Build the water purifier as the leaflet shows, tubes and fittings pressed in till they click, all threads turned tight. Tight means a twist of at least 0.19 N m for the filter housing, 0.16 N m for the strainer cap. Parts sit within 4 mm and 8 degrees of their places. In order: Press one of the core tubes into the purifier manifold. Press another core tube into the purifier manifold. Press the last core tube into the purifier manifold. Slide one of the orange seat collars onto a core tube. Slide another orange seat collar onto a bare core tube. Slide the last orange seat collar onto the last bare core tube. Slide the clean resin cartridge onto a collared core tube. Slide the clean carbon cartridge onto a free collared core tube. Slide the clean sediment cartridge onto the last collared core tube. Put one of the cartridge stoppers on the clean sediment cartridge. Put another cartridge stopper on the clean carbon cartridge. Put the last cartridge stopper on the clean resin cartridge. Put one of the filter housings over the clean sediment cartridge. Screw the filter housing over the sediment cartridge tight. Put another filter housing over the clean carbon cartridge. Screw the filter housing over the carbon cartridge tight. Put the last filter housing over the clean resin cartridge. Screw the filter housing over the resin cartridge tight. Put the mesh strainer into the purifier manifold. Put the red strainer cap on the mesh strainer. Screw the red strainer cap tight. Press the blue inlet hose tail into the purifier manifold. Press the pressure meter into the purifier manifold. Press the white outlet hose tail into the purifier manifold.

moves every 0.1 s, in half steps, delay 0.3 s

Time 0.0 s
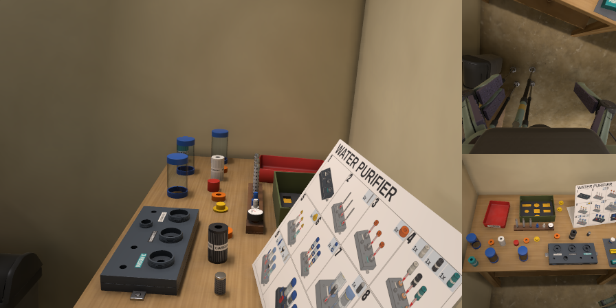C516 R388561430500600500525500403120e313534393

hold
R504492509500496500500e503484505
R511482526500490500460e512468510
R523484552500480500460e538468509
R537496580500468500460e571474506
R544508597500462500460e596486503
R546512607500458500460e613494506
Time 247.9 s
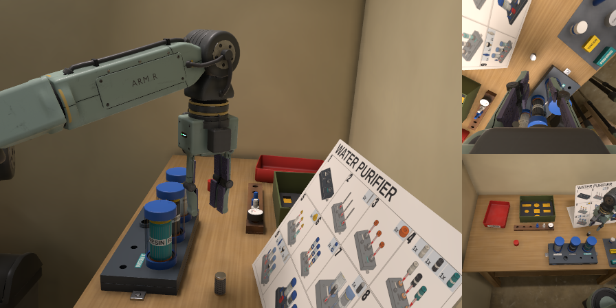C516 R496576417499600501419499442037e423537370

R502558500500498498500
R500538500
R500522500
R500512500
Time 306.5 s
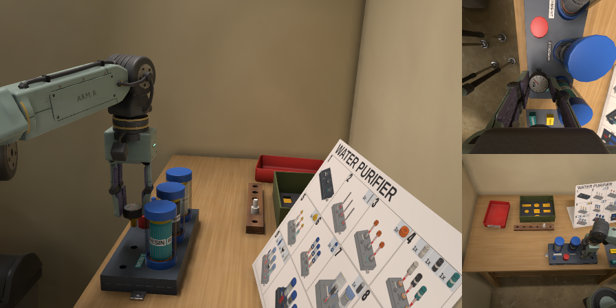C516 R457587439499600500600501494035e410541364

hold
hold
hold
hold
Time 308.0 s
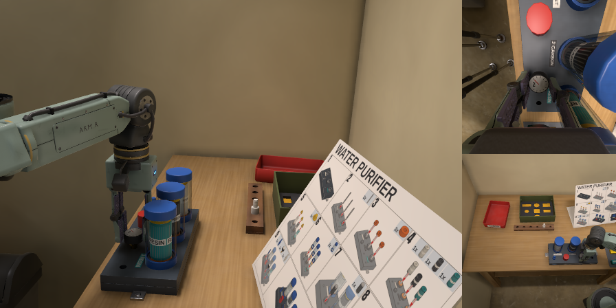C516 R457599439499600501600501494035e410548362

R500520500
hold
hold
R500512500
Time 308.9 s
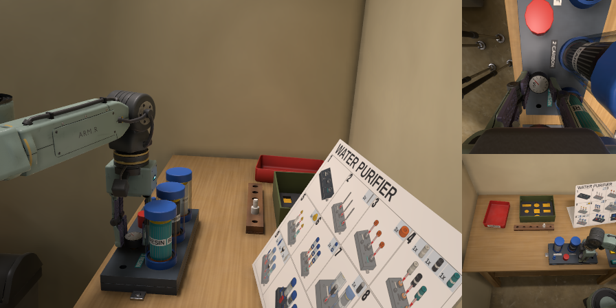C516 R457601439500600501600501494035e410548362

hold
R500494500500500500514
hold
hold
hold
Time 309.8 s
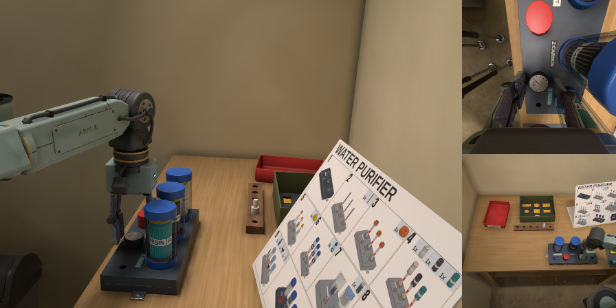C516 R457600439500600501600500494050e410548362

R500478500
R500452500
R500422500e498458511
R502402502e501448514
R512388508500506500500e511438522
R522394518500512502478e522436530
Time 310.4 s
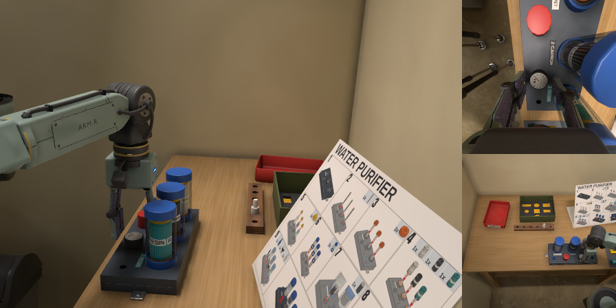C516 R457594439500600501600500494050e410544363

R539404533498520502500e539426543
R557424548498526500500e552428555
R574452561500534500500e575452560
R581482567500538500500e588480560
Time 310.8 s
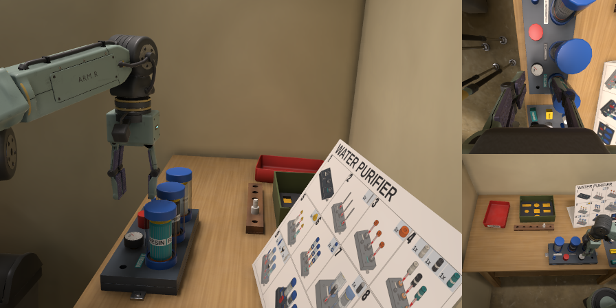C516 R460574441500600501600500490049e412534367

R586506570500542500500e588490562
R586520570500542498500e590508563
R584530571500542498500e585512564
R583536569500540498500e575510566
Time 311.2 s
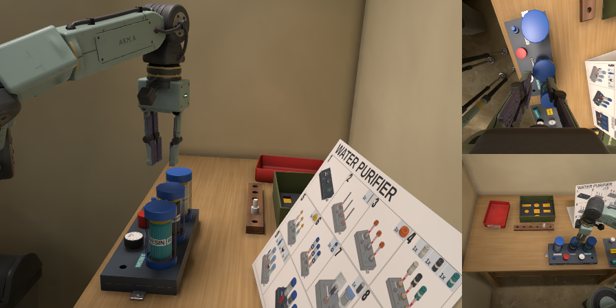C516 R473563452499600501595501469027e426524378

R586536570500540498500e575524568
R586536570499542496500e574528573
R586538570500542498500e565520577
R583540569500540498500e553512579
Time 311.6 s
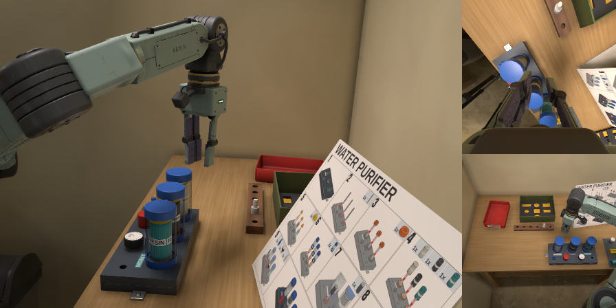C516 R492569468499600500580501440028e447527395

R579548568499538496500e548518578
R571558559499534496500e543526569
R554564544499526496500e532530549
R534564528502518498500e522530526
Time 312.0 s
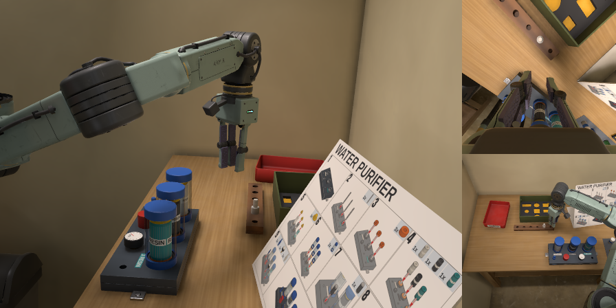C516 R510576482499600500560501420028e459530412

R517550513
R509536504500504498500
R502522502
R500514502
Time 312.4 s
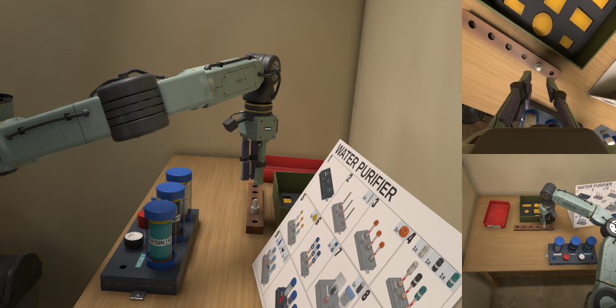C516 R519588490499600500546500411028e465536419

hold
R500502500
hold
hold
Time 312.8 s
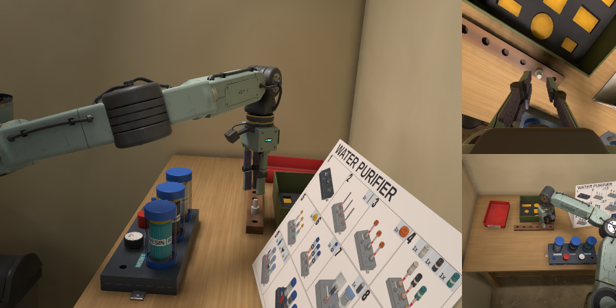C516 R520593491500600499545500411028e465538419

hold
R500516500
R500530500
R502538500
R500536500e501510496
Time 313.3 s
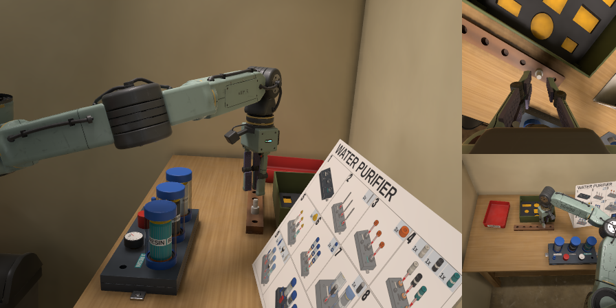C516 R520593491500600500545499411028e465538419

R500528500
R500518500
R500510500
hold
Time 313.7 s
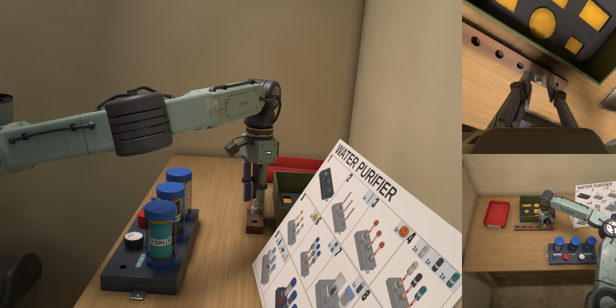C516 R520600491500600499545499411028e466541418

hold
R500500500502500500472
hold
hold
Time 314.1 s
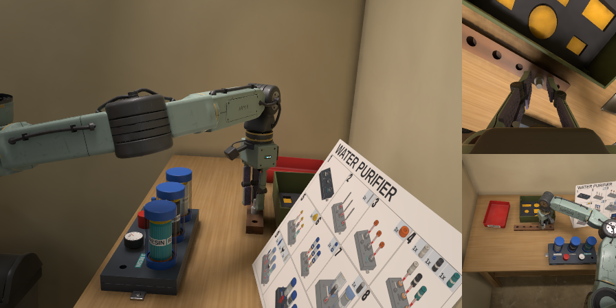C516 R520602491500600500545499411027e466542418

hold
hold
hold
hold
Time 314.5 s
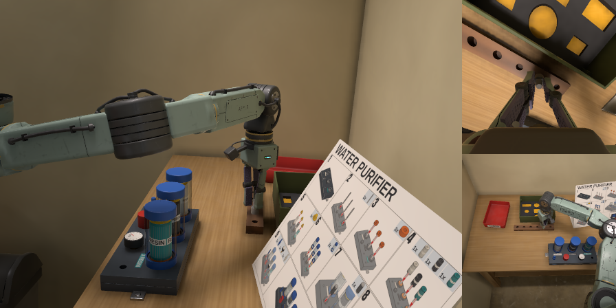C516 R520602491500600500545500411009e466542418

hold
hold
hold
R500478500
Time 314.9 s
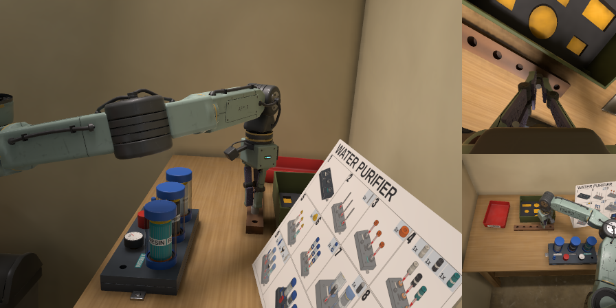C516 R520602491500600500545500411008e466542418

R499452496
R491422484
R481412467e475452477
R468416443
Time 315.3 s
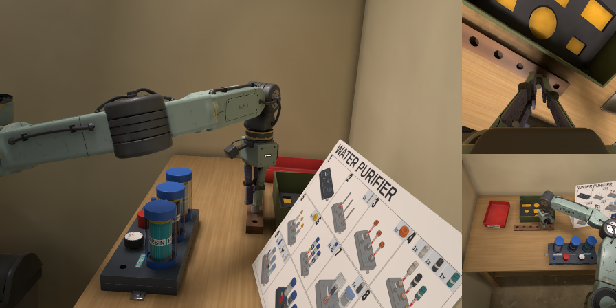C516 R520599491500600500545500411008e466541418

R456432423
R450446412
R445450409e442472424
R442454414e437474429
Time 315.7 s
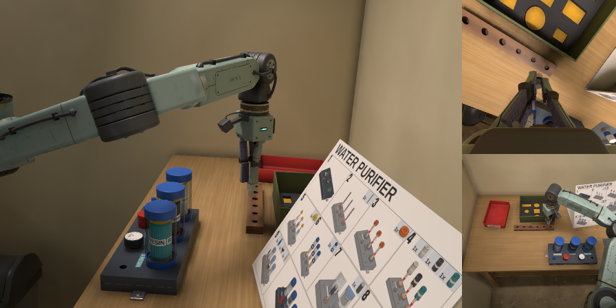C516 R515583482501600500545500411008e461533413

R438454415e433478432
R432458418e429484433
R426458417e423486434
R422460420e420490439
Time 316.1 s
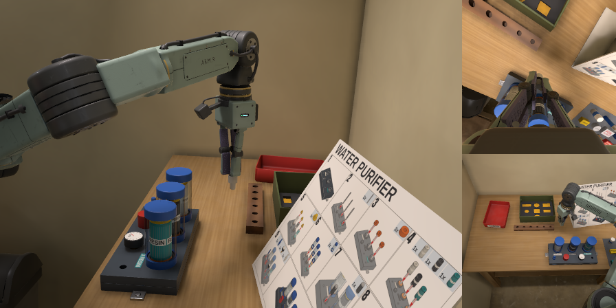C516 R502571462501600500545500411008e445526393

R419460423e419494443
R418462427e417500445
R416464429e420510449
R414466430e425522452
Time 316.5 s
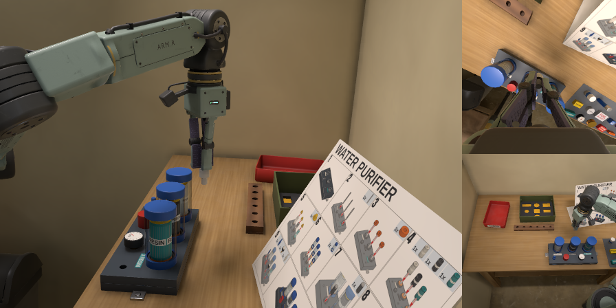C516 R488564448501600501545500411008e432525383

R412470428
R414492430e414526458
R422522436e403522465
R444562454e403512475
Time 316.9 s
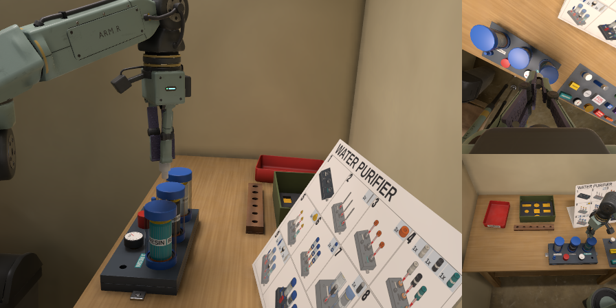C516 R471556433501600500545500411008e415526371

R468594474e431520481
R488608490e470536484
R498608498e490550482
R500592500e497544486
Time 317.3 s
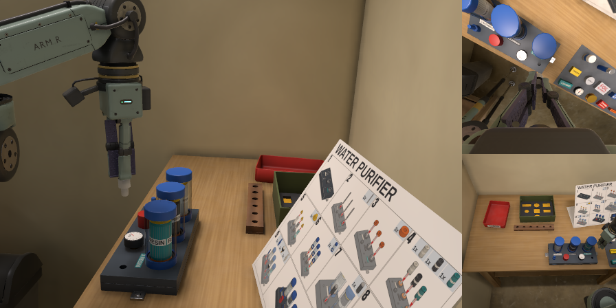C516 R457566422500600500545500411008e393532363

R500572500e498534490
R500552500
R500534500
R500520500
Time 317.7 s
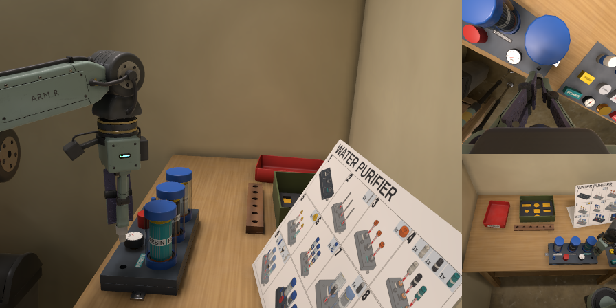C516 R456586421500600500545500411008e392541360

R500512500
hold
hold
hold
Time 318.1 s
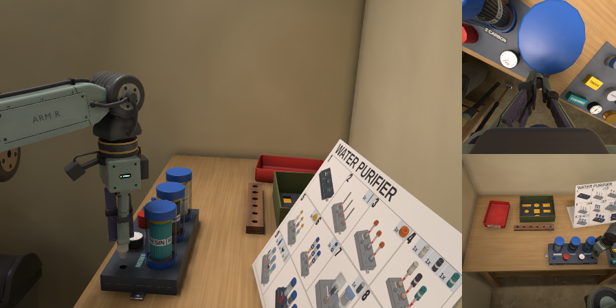C516 R456591421500600500545500411008e392543359

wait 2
R500512500
R500522498
R498524498
R500520500
R500520500
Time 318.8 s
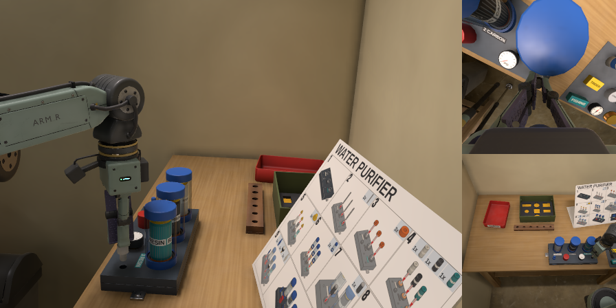C516 R456593421500600500545500411008e392544359

R500520500
R500520500
R500520500
R500518500e498500500
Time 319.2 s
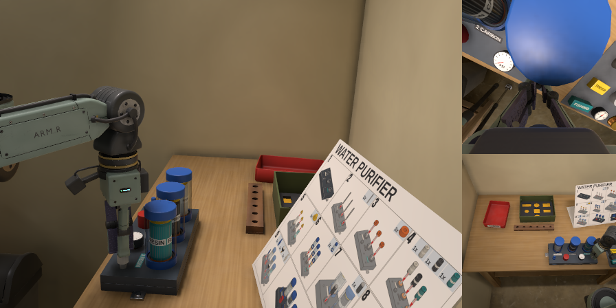C516 R456597421500600500545500411008e392547359

R500520500e496502499
R500522500
hold
hold
